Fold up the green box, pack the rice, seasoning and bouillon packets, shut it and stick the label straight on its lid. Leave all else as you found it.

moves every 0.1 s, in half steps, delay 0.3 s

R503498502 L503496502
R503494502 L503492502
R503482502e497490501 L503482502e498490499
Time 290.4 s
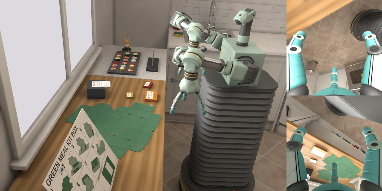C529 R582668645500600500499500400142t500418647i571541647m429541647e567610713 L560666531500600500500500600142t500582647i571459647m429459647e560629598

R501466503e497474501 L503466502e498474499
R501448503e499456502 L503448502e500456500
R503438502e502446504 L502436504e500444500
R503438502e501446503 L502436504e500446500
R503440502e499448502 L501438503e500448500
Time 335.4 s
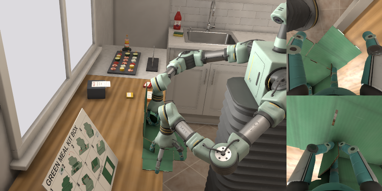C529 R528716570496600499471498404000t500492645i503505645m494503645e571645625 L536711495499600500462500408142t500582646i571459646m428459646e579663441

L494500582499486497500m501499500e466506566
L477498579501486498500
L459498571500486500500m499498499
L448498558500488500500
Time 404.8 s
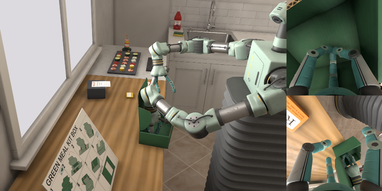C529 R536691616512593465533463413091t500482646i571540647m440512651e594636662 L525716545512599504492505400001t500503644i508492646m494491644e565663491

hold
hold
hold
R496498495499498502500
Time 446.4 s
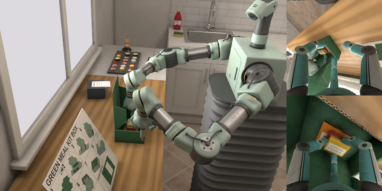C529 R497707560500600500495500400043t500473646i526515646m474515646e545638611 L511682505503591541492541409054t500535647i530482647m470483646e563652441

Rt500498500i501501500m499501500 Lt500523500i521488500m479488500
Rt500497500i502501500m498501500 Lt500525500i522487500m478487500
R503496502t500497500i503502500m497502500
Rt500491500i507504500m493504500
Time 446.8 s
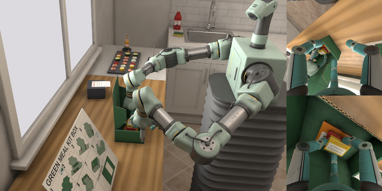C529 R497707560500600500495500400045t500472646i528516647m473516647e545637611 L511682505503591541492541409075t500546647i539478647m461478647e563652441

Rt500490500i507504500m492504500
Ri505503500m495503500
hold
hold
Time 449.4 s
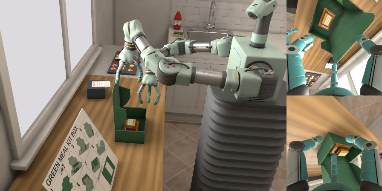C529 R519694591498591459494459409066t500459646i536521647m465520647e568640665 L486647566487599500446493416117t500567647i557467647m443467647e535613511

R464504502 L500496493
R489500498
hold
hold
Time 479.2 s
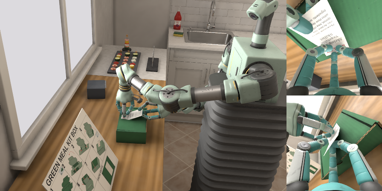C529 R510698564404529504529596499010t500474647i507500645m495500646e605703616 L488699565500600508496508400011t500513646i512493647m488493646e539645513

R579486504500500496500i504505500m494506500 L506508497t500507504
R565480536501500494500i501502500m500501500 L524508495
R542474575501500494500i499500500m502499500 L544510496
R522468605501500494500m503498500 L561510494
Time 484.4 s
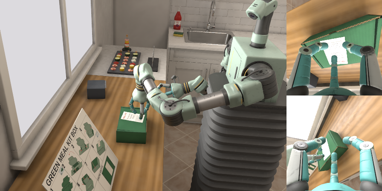C529 R530688594407537503537593499051t500467647i529517646m471517646e622701640 L507693558497599510512510401045t500535647i524486647m476486646e540649493

L488444382517520519500
L492460419511514513500
L496478459
hold
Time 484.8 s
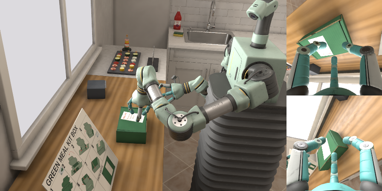C529 R530688593407537503537593499051t500467647i529517646m471517646e622701640 L504682537487597522497522402045t500531647i527485647m474485646e545649470

hold
hold
L503496502
hold
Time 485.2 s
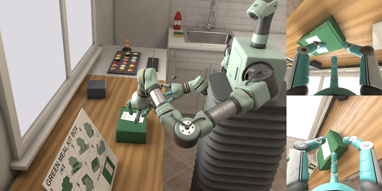C529 R530688593407537503537593499051t500467647i529517646m471517646e622701640 L503679529484595526492525404045t500531647i527485647m474485646e549650460

hold
hold
hold
hold
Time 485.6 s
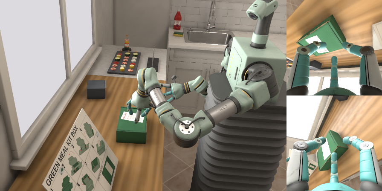C529 R530688593407537503537593499051t500467647i529517646m471517646e622701640 L503679529484595526492525404045t500531647i527485647m474485646e549649460

hold
hold
hold
hold
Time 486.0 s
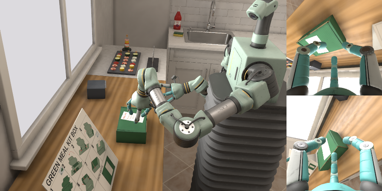C529 R530688593407537503537593499051t500467647i529517646m471517646e622701639 L503679529484595526492525404045t500531647i527485647m474485646e549649460

hold
hold
hold
hold
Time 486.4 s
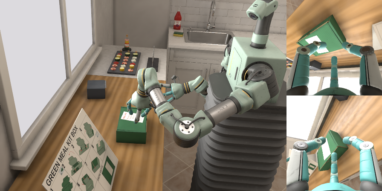C529 R530688593407537503537593499051t500467647i529517646m471517646e622701639 L503679529484595526492525404045t500531647i527485647m474485646e549649460

done
